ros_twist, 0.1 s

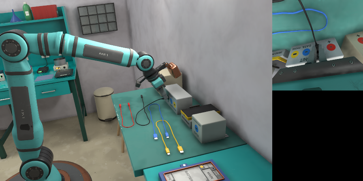R 755 -1 56, 42 0 -91, 0 100 0, 9. Camera 430 -987 529, 17 91 -38, 97 -22 -10

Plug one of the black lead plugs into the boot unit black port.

twist: {linear: {x: 0.001, y: 0.000, z: 0.000}, angular: {x: 0.00, y: 0.00, z: 0.00}}
gripper: {position: 0.020}
